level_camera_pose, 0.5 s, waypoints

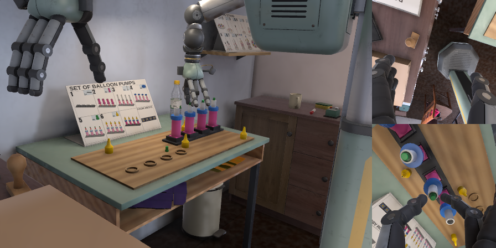R 29 244 1236, 1 100 -1, 41 -1 -91, 22, tips 0 -21 145, 23 100 132, 0 19 147, -23 98 133. L -185 75 519, 0 100 0, 47 0 88, 126, tips 0 76 145, 23 -74 147, 0 -74 147, -23 -74 147. Base. Camera 398, 1 26 96, 100 -5 0
R507561559501600499541499409022t500500500i500500500m500500500r500500500 L454519380500600500547500588126t500500500i500500500m500500500r500500500 B500500500

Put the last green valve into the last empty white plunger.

R507556558501600499538499407022i500502499m500501500r500504496
